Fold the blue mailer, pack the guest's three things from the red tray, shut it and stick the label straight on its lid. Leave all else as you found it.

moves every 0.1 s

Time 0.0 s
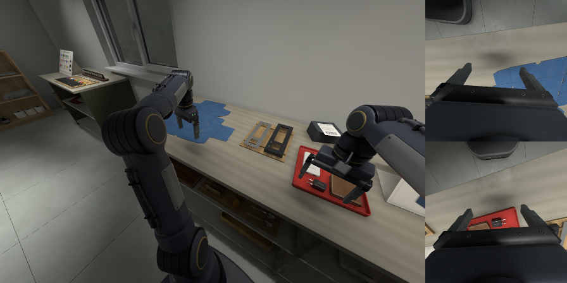C538 R581592313500600500430500571110e570537236 L469592388500600500430500571110e459537310 E545539

R500499499 L500499499
R500498499 L500498499
R500494499e500495500 L500494499e500495500
R500489498e500489500 L500488498e500489500
R500483498e500483500 L500483498e500483500
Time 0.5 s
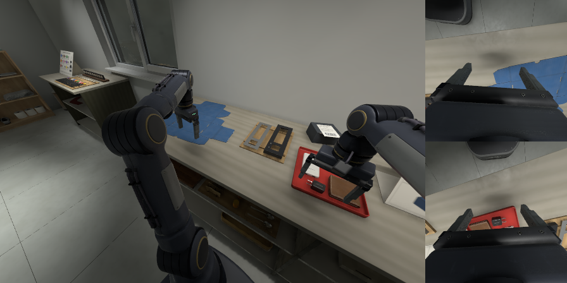C538 R581592313500600500430500571110e570538236 L469592388500600500430500571110e459537310 E545539

R500480498e500480500 L500479499e500480500
R500475499e500478501 L500474499e500478501
R500473499e500478501 L500472499e500478501
R500472499e500478501 L500473498e500477500
R500476499e500478500 L500476498e501478500
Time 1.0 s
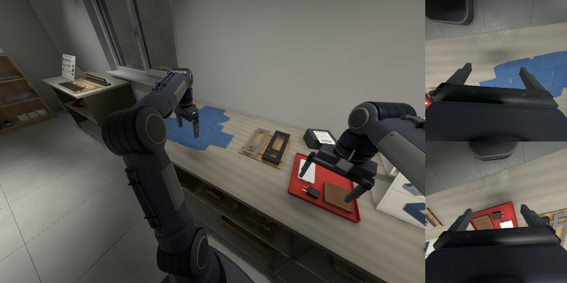C538 R581590313500600500430500571110e570538236 L469590388500600500430500571110e459538310 E545539

R500478499e500478500 L500477499e501478500
R500477499e500478500 L500476499e500478501
R500476499e500478500 L500476499e500478501
R500478498e500479500 L500478499e500479500
R500478498e500479500 L500478499e500479500
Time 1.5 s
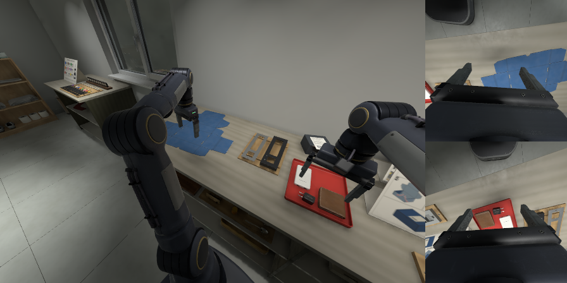C538 R581590313500600500430500571110e570538236 L469590388500600500430500571110e459538310 E545539

R500478499e500478500 L500478498e500478500
R500477499e500478500 L500477498e500478500
R500479499e500478500 L500478499e500478500
R500479498e500478500 L500478499e500478500
R500478498e500478500 L500478498e500478500
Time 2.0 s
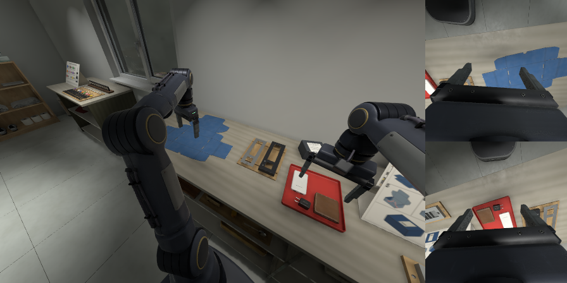C538 R581591313500600500430500571110e570538236 L469591388500600500430500571110e459538310 E545539

R500477498e500478500 L500477498e500478500
R500478499e500479500 L500477498e500479500
R500478499e500479501 L500477499e500479501
R500477499e500479501 L500477499e500479501
R500478498e500478500 L500478499e501478500
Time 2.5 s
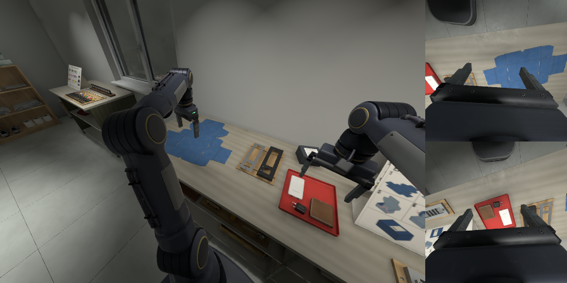C538 R581590313500600500430500571110e570537236 L469590388500600500430500571110e459537310 E545539

R500479498e500478500 L500479498e501478500
R500482498e501478500 L501481498e500478500
R500485499e501480500 L500484498e499480500
R500491498e500487500 L500490499e500487500
hold
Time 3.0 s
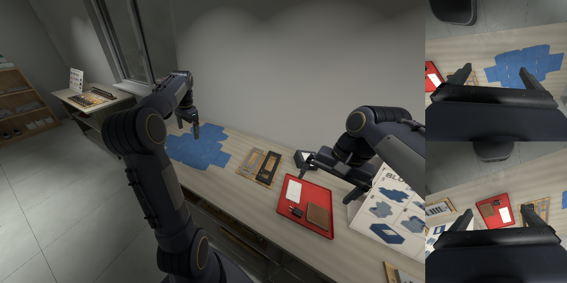C538 R581593313500600500430500571110e570537236 L469593388500600500430500571110e459537310 E545539

hold
R500498499
hold
hold
E496501
E477506
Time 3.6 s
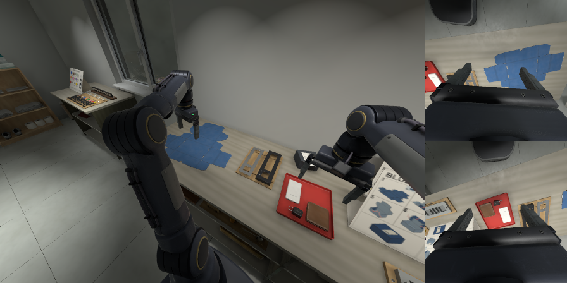C538 R581592314500600500430500571110e570537236 L469592388500600500429500571110e459537310 E545539

E446514
E411522
L500499498 E383529
E372532
E379530
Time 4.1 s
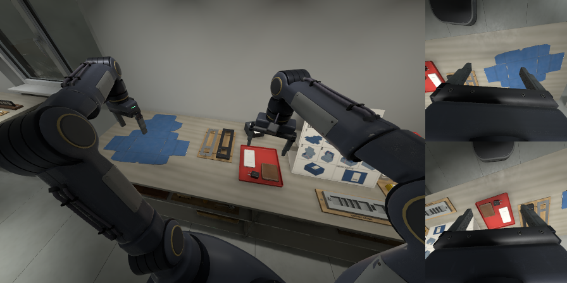C545 R538590343500600500406500535110e560535268 L405590363500600500406500535110e429535288 E520545

E403524
E438516
hold
hold
hold
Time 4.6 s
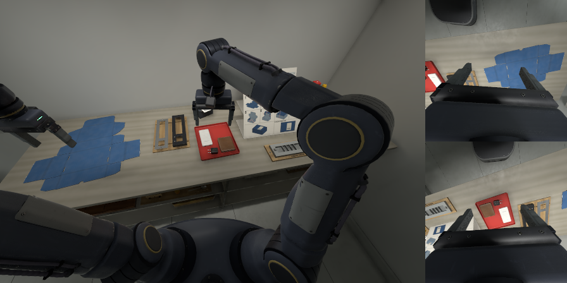C550 R498589352500600500400500501110e545533289 L366589326500600500400500501110e414533264 E500550

hold
hold
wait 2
B501505502
B502513505
B504523510
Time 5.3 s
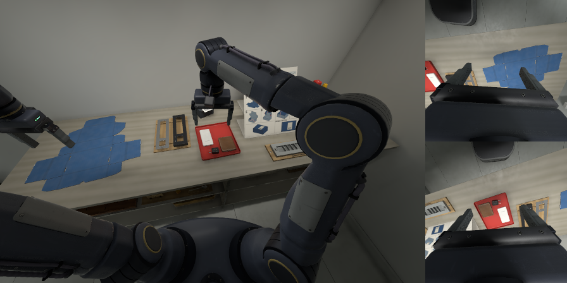C550 R497588352500600500400500501110e545533289 L366588326500600500400500501110e414533264 E500550

B505533514
B506542517
B507549520
B508556523
B509564526
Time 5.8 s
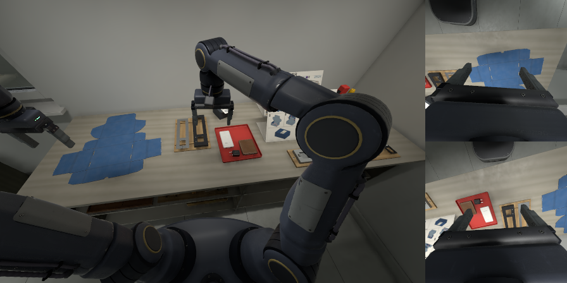C550 R497588352500600500400500501110e547533288 L366588326500600500400500501110e417533264 E500550

B510567527
B510570529
B510571530
B510571529
B510571529
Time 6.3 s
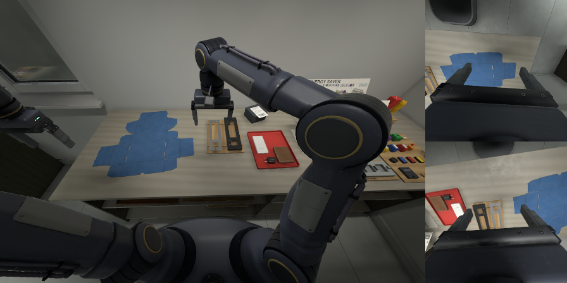C550 R498588351500600500400500501110e549533288 L366589326500600500400500501110e418533264 E500550

B510569528
B509566527
B509561525
B508553522
B507545519
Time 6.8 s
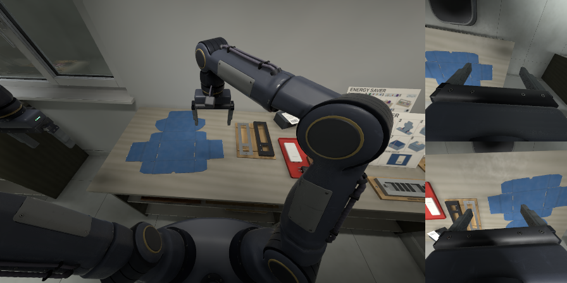C550 R498588351500600500400500501110e545533289 L367589326500600500400500501110e415533263 E500550

B505538516
B504528512
B503519508
hold
hold
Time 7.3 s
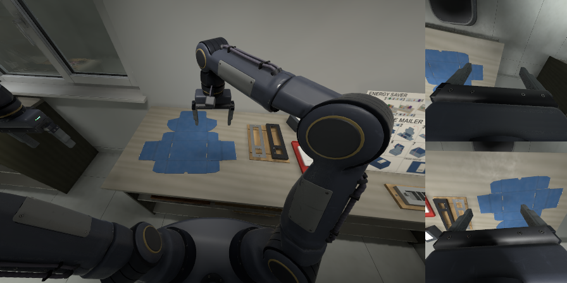C550 R498589352500600500400500501110e545533289 L367589326500600500400500501110e415533263 E500550

hold
hold
hold
hold
hold
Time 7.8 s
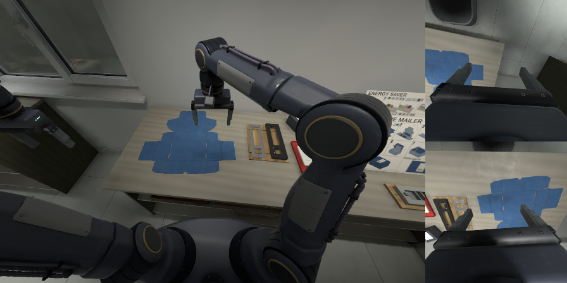C550 R497589352500600500400500501110e544533289 L366589326500600500400500501110e414533264 E500550

hold
R501518500500500501492 L514516506500500500492
R501537501500500501483 L527534513500500499484
R501547501500500501500 L535544517
R501545501500500502475 L535543517500500499476
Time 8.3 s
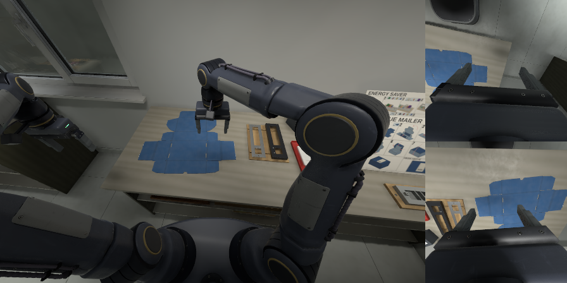C550 R497603352499600500400499501087e545534290 L376602331501600499400501501110e414533264 E500550

R501546501 L535543517501500499500
R501546501500500502492 L534542516501500498468
R501547501 L534543516
R500546501501500502491 L534543517500500499487
R501545501 L533542517500500499500
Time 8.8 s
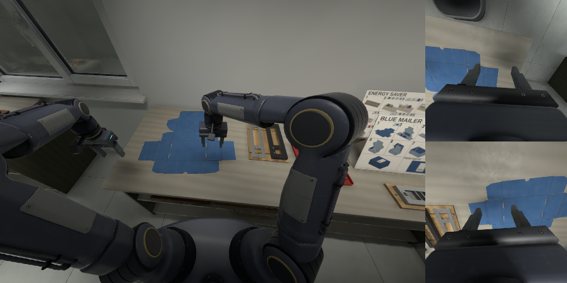C550 R497627353496600500400496501067e543537296 L393625340503600500400503501070e413535270 E500550

R501544501500500502492 L534542516500500498492
R501546501500500502500 L534543516
R501545502500500502492 L533541516501500499492
R500544501 L533541517501500499500
R500544501501499501493 L533542516501500499492
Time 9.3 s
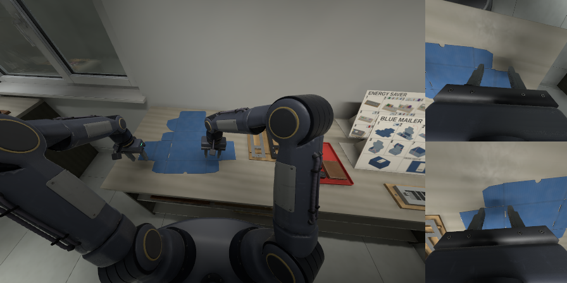C550 R497649354494600499400494501051e539543305 L408645348506600500400506500054e411540285 E500550

R500544501501499502500 L533543516500500498500
R501543501 L531543515
R501539500 L524543512
R501533499 L515542506
R501524498 L507533502
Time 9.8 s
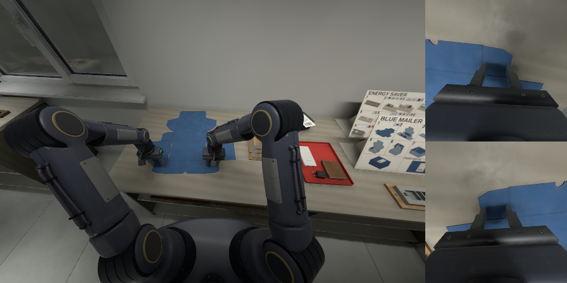C550 R497671355492600500400492500044e534552315 L422670355507600499400507500046e412550304 E500550

R500514498 L502521499501500500497
R501506493 L500508493
R501503486 L500503486
R501503474 L500503474
R500504464 L501503464
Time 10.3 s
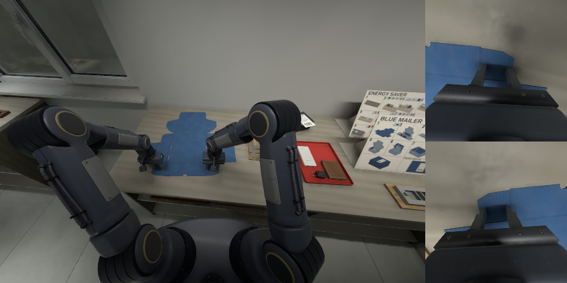C550 R497673351493600501400493499044e532552314 L422673351506600501400506501043e412551305 E500550

R501504459 L501503458
R501504460 L501503460
R501504466 L501503466
R501503473 L501502473
R502499483 L500499483
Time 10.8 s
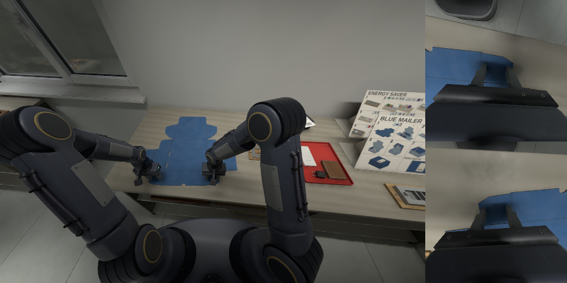C550 R497673335493600501400493499044e530547307 L422673335506600501400506501043e412546297 E500550

R505496491 L497495491
R512495498 L489495498
R517497501 L484497501
R513505501 L488504501
R506510500 L495509500
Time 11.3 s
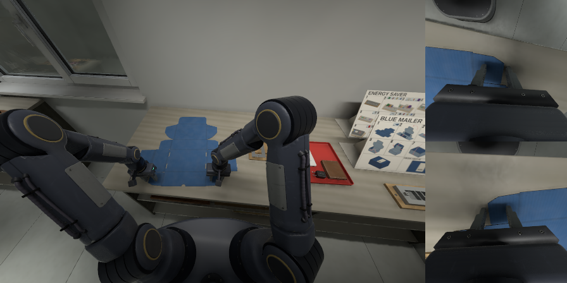C550 R502673334492600500400492500044e534546307 L417673334507600500400507501043e409546295 E500550

R501508499 L500508500
R501504499
hold
hold
R497503500500501501500 L504502500
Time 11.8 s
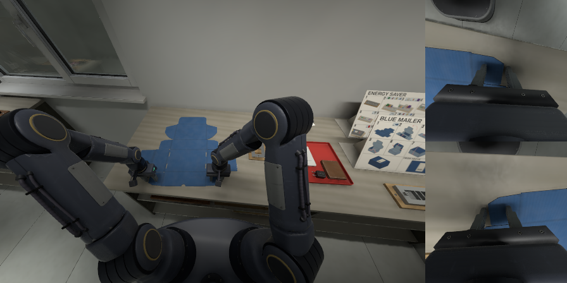C550 R502674334493600500400493500044e533546308 L417674334506600500400506501043e409547297 E500550

R494502501 L508501501500501499500
R491501501500501501500 L510501501
R490501501 L511501501
R493501500 L508501500
R495500500 L507500500
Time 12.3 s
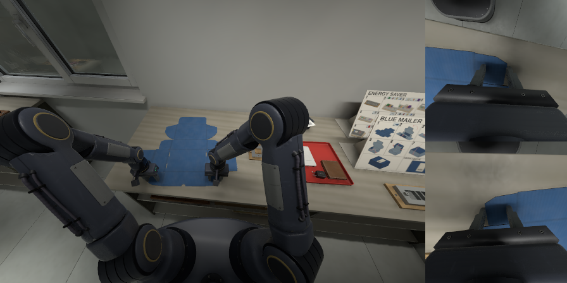C550 R501674334494600500400494502046e531547308 L418674335506600500400506501046e411546298 E500550

R495497500 L507497500
R495494500 L507494499
R495490499 L507490499
R494487499 L507487498500500497500
R493483499501500506500 L508484499500500494500
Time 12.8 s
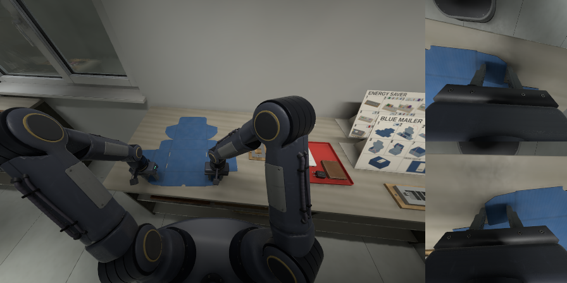C550 R500670334494600500400494502046e533545306 L419670334507600500400507501045e411545294 E500550

R491479500501500510500 L509481499500500491500
R488478500500500513500 L513479499500501488500
R485478500500499514500 L516478499500500486500
R480478500501499516500 L521479499500500484500
R475480500501500518500 L525481499500500482500
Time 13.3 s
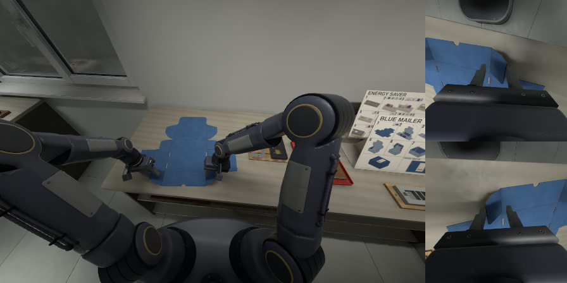C550 R495659335473596500404473501046e547541304 L424659335527596500404527501045e406542286 E500550

R471483500501500519500 L530484498500501481500
R468489500500500520500 L533489498500501481500
R466498500500499518500 L536498499500500483500
R466508500500500514500 L536508499500500485500
R470519500500500509500 L532519499500500490500
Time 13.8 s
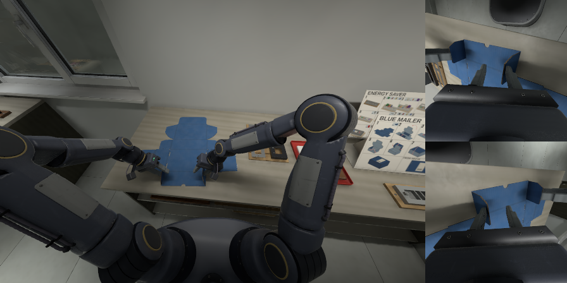C550 R479656335448586501414448501044e557546310 L440656335552586500414552501043e402544285 E500550

R473523500 L527524499
R479521498 L522521498
R485520497 L516520498
R490519498 L511518498
R494515500 L508515499e494513512
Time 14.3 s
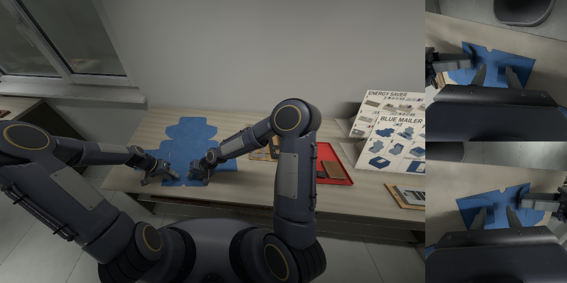C550 R471667334446584501416446501044e549555319 L449667334554584500416554501043e400552294 E500550

R497508500 L505508499
L502502499
R501498499 L501498499
R503494499 L499494499
R507486499 L494486499
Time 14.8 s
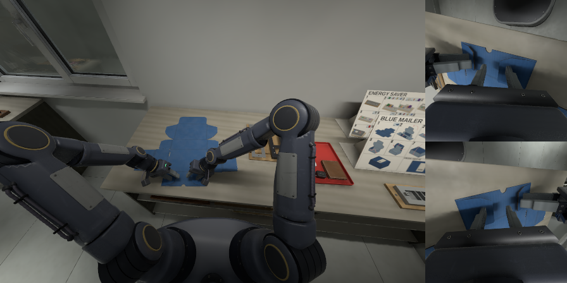C550 R471667335446584501416446501044e548556319 L449667334554584500416554501043e399552294 E500550

R512479499 L489479499
R517475499 L484475499
R520476499 L481476499
R524480499500500498500 L477480500500501503500
R527485500500500494500 L474484501500500506500
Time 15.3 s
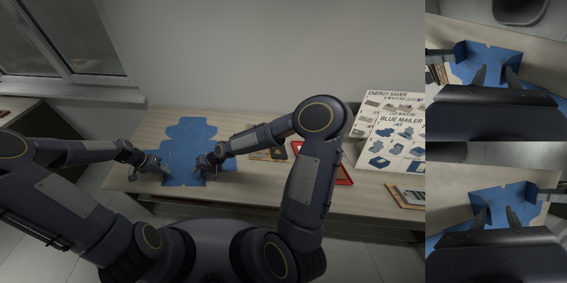C550 R480655335448585501415448501044e557548311 L439655334551586499414551501043e401546285 E500550

R530486505500500488500 L471485507500500512500
R530486512500500484500 L471486516500500516500
R528492528500500483500 L474492531500500517500
R524500543500500484500 L478501544500500516500
R521506552499500485500 L481506551500500515500
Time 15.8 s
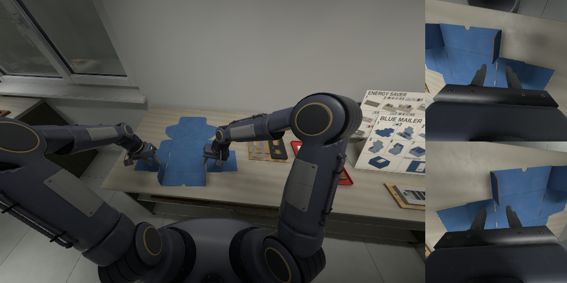C550 R494652348472596500404472501044e552542305 L425652349528596500404528501043e406544288 E500550

R520507553500500486500 L482506552500500514500
R520507551500500487500 L483506551500500513500
R517508550501500489500 L485508551501500511500
R512512551501500492500 L489512552501500508500
R508515551501500495500 L494515551501500505500
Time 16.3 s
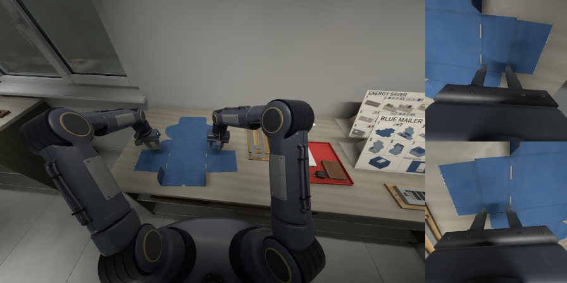C550 R502657375491600500400491501044e542553317 L418657376509600500400509501043e411554308 E500550

R505519550 L498519549500500503500
R502522546 L500522546
R501529532 L501529533
R500534518 L501534518
R500528506501500500500 L500528505
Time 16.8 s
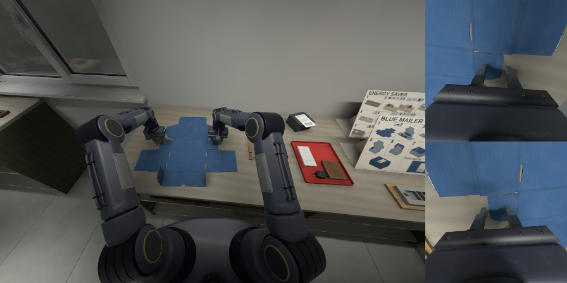C550 R503671392492600500400492501044e537573329 L418671393508600499400508501043e415573324 E500550

R500517501 L500517501
R501507499 L501507499
hold
hold
R498502499 L505502499
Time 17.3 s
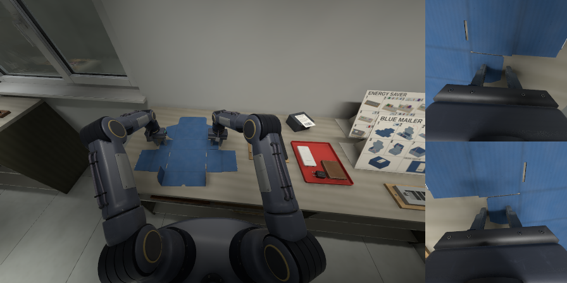C550 R503674393492600500400492501044e536575331 L417674394507600500400507501043e415576326 E500550

R495501499 L509501499
R492501499 L512501499
R490501499 L512501499
L509501499
R494500498500500502500 L507500499500501498500
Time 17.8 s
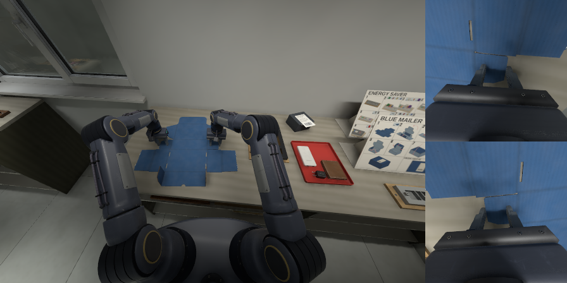C550 R502674393494600500400494502046e534576331 L419674394506600500400506501045e417575326 E500550

R495497498 L507497499
R495494498 L507494499
R494489498 L507490499
R494486498 L507486499
R493482498500500505500 L509483499500500495500
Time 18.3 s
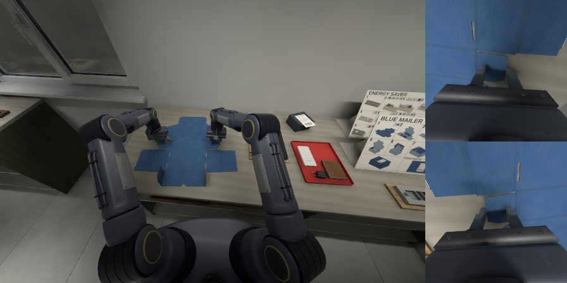C550 R501670392493600500400493502046e534574330 L420670394506600500400506501045e417574325 E500550

R491479498500500509500 L510479499500500491500
R488477498500500513500 L513477499500501487500
R485477498501500515500 L516477499500501486500
R480478498500500516500 L521478499500500484500
R476480498500499517500 L526480499500500483500
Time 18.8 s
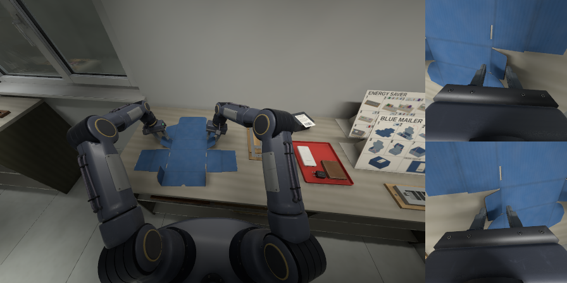C550 R497660393475597501403475502045e542569328 L424660394524597499403524501044e412572322 E500550

R471484498500499519500e520505504 L530484498500500481500
R468489498500500519500 L533489498500501481500
R466498498500500517500 L536498498500501482500
R465507498500500514500 L536508498499500485500
R470519498499500509500 L531519499499500491500
